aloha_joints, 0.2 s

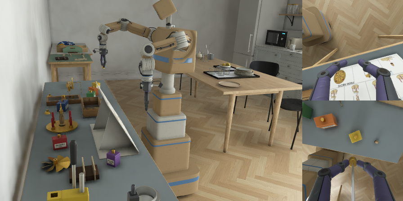R joints 115 41 -124 81 -75 21 -151, 442 -391 206, 0 1 -100, 15 -99 -1, 15, tips 0 -16 145, 0 16 146. L joints 113 63 -132 68 -73 17 -11, 367 579 159, 0 0 -100, 26 97 0, 27, tips 0 22 146, 0 -21 146. Torso joints 533. Base. Camera 811 1917 653, -32 -90 -31, -95 32 3
[1.978, 1.100, -2.298, 1.190, -1.282, 0.298, -0.192, 0.21, 0.000, 0.022, 0.146, 0.000, -0.021, 0.146, 2.007, 0.708, -2.171, 1.417, -1.301, 0.363, -2.633, 0.12, 0.000, -0.016, 0.145, 0.000, 0.016, 0.146, 0.533, 0.000, 0.000, 0.000]

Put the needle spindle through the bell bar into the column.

[1.970, 1.095, -2.301, 1.175, -1.276, 0.307, -0.200, 0.21, 0.000, 0.022, 0.146, 0.000, -0.021, 0.146, 2.006, 0.700, -2.171, 1.413, -1.303, 0.365, -2.630, 0.00, 0.000, 0.000, 0.138, 0.000, -0.008, 0.135, 0.533, 0.009, 0.022, 0.042]
